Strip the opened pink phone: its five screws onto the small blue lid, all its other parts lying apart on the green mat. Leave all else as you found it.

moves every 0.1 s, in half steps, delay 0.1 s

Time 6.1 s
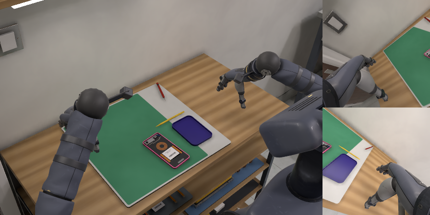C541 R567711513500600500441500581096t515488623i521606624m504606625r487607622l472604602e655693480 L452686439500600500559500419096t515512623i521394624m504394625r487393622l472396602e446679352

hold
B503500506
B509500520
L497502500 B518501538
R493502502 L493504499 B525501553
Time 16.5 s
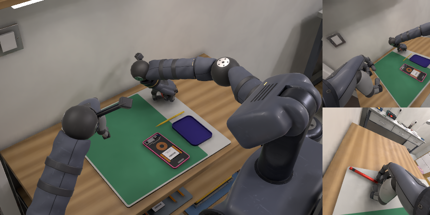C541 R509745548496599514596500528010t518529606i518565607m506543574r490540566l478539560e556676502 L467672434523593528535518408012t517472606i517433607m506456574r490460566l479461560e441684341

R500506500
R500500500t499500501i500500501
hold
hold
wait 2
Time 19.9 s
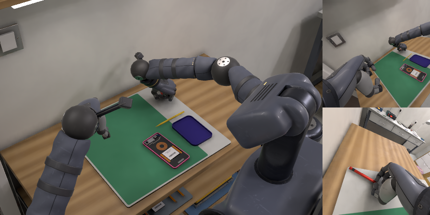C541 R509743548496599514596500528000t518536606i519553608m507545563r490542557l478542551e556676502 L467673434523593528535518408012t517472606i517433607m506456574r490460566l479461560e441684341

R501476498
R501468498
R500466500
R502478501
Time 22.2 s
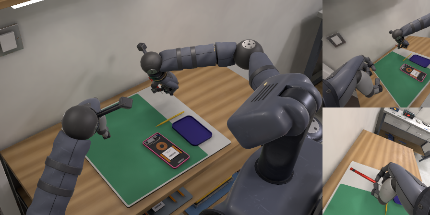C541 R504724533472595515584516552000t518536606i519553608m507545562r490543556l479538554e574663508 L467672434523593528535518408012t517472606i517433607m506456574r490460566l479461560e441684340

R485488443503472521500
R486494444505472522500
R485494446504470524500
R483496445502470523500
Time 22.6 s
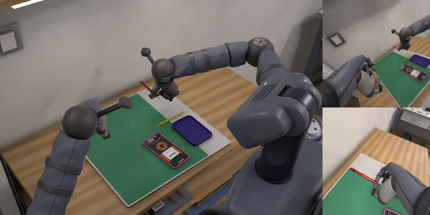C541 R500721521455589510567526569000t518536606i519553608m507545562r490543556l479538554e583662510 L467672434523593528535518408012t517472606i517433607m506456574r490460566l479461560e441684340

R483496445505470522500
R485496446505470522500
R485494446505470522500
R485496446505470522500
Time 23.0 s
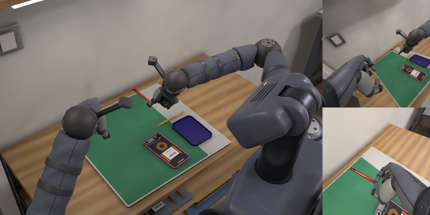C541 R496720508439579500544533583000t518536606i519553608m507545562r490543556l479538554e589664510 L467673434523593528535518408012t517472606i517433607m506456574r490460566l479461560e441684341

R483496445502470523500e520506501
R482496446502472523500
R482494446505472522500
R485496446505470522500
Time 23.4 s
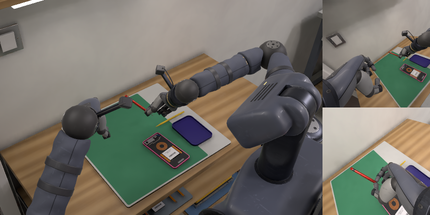C541 R492718496428568488519536591000t518536606i519553608m507545562r490543556l479538554e593666511 L467672434523593528535518408012t517472606i517433607m506456574r490460566l479461560e441684340

R484496448505470522500
R482496446504470524500
R482496446504470524500
R482496446505470522500
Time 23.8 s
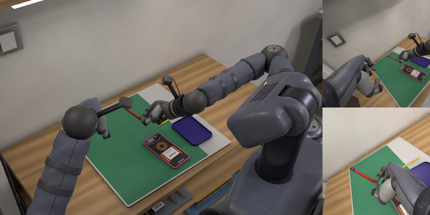C541 R488717483422556473492534594000t518536606i519553608m507545562r490543556l479538554e596671511 L467672434523593528535518408012t517472606i517433607m506456574r490460566l479461560e441684340

R482496446505470522500
R481496448505472522500e499518502
R481496448503472521500e496530499
R483496452503474518500e505574494
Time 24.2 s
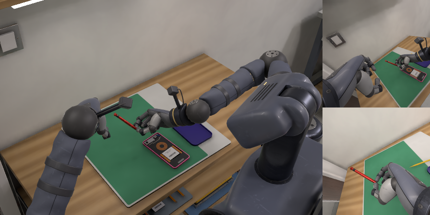C541 R484716471421544457466526590000t518536606i519553608m507545562r490543556l479538554e596675511 L467673434523593528535518408012t517472606i517433607m506456574r490460566l479461560e441684340

R488496464503480515500e516604487
R492498472501484514500e517602480
R487498466502480517500e510598475
R480496455503474521500e503596468
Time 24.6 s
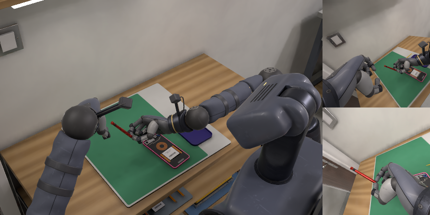C541 R481715462425536445449520583000t518536606i519553608m507545562r490543556l479538554e597694509 L467672434523593528535518408012t517472606i517433607m506456574r490460566l479461560e441684341

R480496449505472522500e496582468
R481496448504472524500e489560473
R481496451503474521500e484544479
R483496458503478518500e483532483
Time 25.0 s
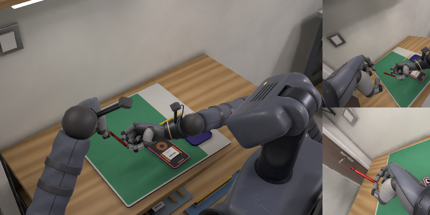C541 R477713450432526431430507571000t518536606i519553608m507545562r490543556l479538554e597711503 L467672434523593528535518408012t517472606i517433607m506456574r490460566l479461560e441684340

R489496473501486511500e488520490
hold
hold
hold
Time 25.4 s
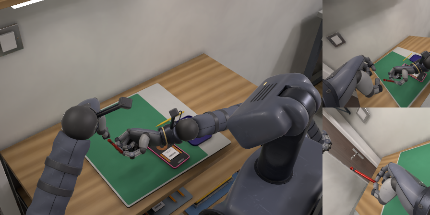C541 R474713444438522424423500563000t518536606i519553608m507545562r490543556l479538554e594715500 L467673434523593528535518408012t517472606i517433607m506456574r490460566l479461560e441684340

hold
L499506502501500498500
L497538510507502488500
L497574519513502475500
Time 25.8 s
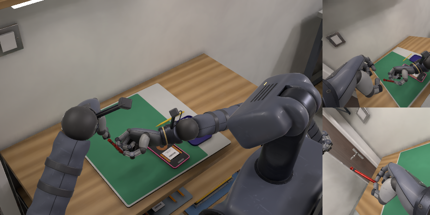C541 R474713444438522424423500563000t518536606i519553608m507545562r490543556l479538554e594715500 L467674434524593529535519408012t517472606i517433607m506456574r490460566l479461560e441685340

L502592523512502476500
L512592526509502486500
L524584528
L529576524501500498500
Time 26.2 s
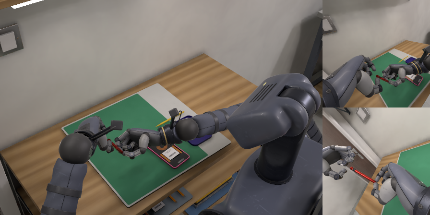C541 R474713444438522424423500563000t518536606i519553608m507545562r490543556l479538554e594715500 L469693440538586535537521409012t517472606i517433607m506456574r490460566l479461560e445700335

L523560519
L515544513
L511528509
R501500498 L508518506
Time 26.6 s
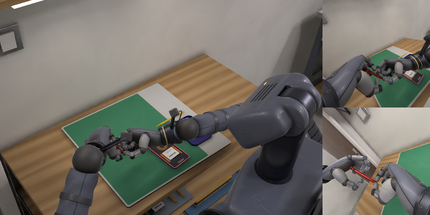C541 R474713444438522424423500563000t518536606i519553608m507545562r490543556l479538554e594715500 L473705444538586535537521409012t517472606i517433607m506456574r490460566l479461560e448708335

L505512504
L503510503
L503510503
L503508503
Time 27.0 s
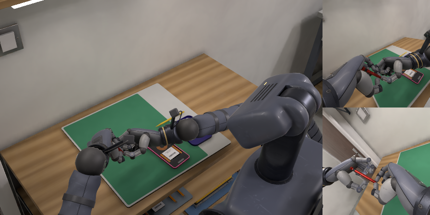C541 R474713444438522424423500563000t518536606i519553608m507545562r490543556l479538554e594715500 L474708445538586535537521409012t517472606i517433607m506456574r490460566l479461560e448709336

hold
L502502501
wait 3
L502502501
L502504501
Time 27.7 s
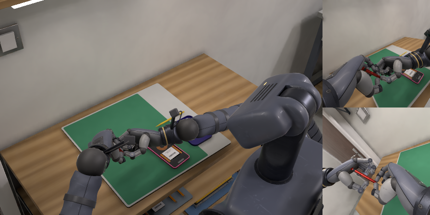C541 R475713444438522424423500563000t518536606i519553608m507545562r490543556l479538554e594715500 L474708445538586535537521409012t517472606i517433607m506456574r490460566l479461560e449710336

hold
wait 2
L503504500
L503506500
hold
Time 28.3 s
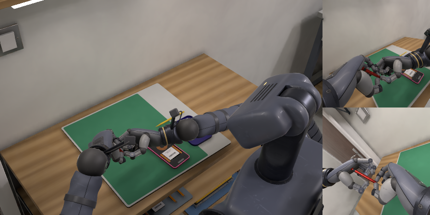C541 R475713444438522424423500563000t517536606i519553608m507545562r490543556l479538554e594716500 L475709445538586535537521409012t517472606i517433607m506456574r490460566l479461560e449710336

hold
L502504501
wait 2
Lt500496500i500504500
Lt500495500i500505500
hold
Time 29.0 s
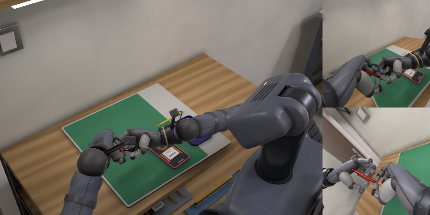C541 R475713444438522424423500563000t517536606i519553608m507545562r490543556l479538554e594716500 L475709445538586535537521409012t517472606i517434608m506456574r490460566l479461560e449710336

Li500505500
Li500505500
Lt500498500
Lt501503500i501505500
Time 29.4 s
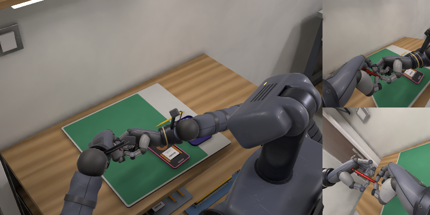C541 R475713444438522424423500563000t517536606i519553608m507545562r490543556l479538554e594716500 L475709445538586535537521409004t517468607i518440608m506456574r490460566l479461560e449710336

Li501505500
Lt500503500i500505500
Lt499500500i500503500
Lt500496499i500502499m500500499r500500499l500500499
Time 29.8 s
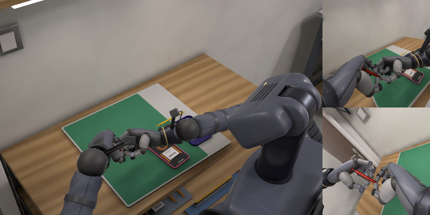C541 R475713444438522424423500563000t517536606i519553608m507545562r490543556l479538554e594716500 L475709445538586535537521409004t518470606i519446608m506456574r490460566l479461560e449710336

Lt501494498i501503497m500500497r500500497l500500497
Lt501492497i501505496l501500497
Li501505497m500500497r500500497
Li501506497m500500497r500500497l501499497
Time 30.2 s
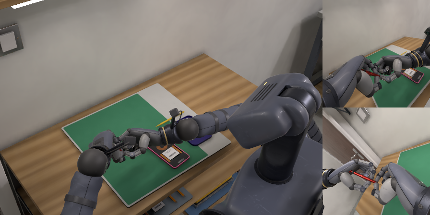C541 R475713444438522424423500563000t517536606i519553608m507545562r490543556l479538554e594715500 L475710445538586535537521409000t518467606i519446607m506456572r490460564l479461557e449711336

Lm500500497
Lm500500497r500500497
Lm500500497r500500497l500500498
hold
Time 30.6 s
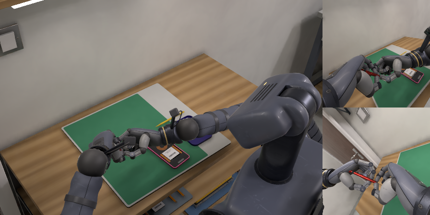C541 R475713444438522424423500563000t517536606i519553608m507545562r490543556l479538554e594715500 L475710445538586535537521409000t518466607i519446608m506456568r490460560l479460554e449711336

Lm500500497r500499497l500500498
hold
hold
Rt501503499i501497499 Lm500499498r499499499l500499499
Rt499500500i500499500
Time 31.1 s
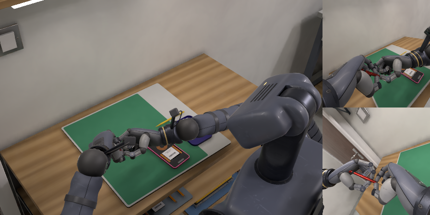C541 R475713444438522424423500563000t517536606i519553608m507545562r490543556l479538554e594715500 L475710445538586535537521409000t518466607i519446608m507456564r490459557l479460552e449711336

Rt500498500i500501500
Rt500497500i499503499 Lr500498499l500499499
Rt501495501i500504499
Rt500492501i499510499m500499503r500499502l500500501
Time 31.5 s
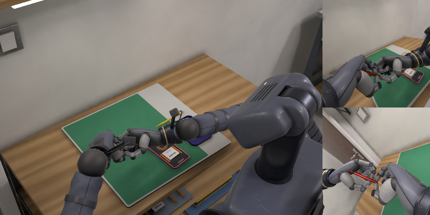C541 R475713444438522424423500563002t517534606i519556608m507545562r490543556l479538554e594715500 L475710445538586535537521409000t518466607i519446608m507455563r490458556l478458551e449711336

Rt500495501i499509500m500499506r500498504l500500502
Rt500499500i499506500r500499503l500501504
Rm500500506r500497504
Rm500500506r500499505l500501503
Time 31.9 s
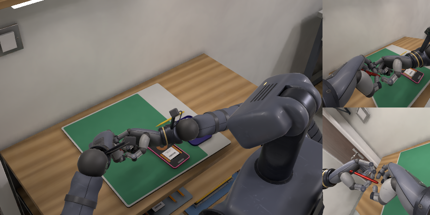C541 R475713444438522424423500563011t517528607i518565608m507544568r490541560l479539557e594715500 L475710445538586535537521409000t518466607i519446608m507455563r490457556l478458551e449711336

hold
Rm500500503r500501504
Rr500500502
hold
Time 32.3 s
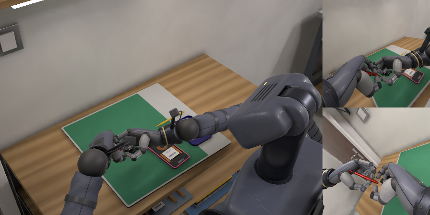C541 R475713444438522424423500563011t517529606i517565608m507544574r490540565l478539559e594715500 L475710445538586535537521409000t518466607i519446608m507455563r490457556l478458551e449711336

R502502504
R508506509
R516508518e527502499
R524508528e538502498
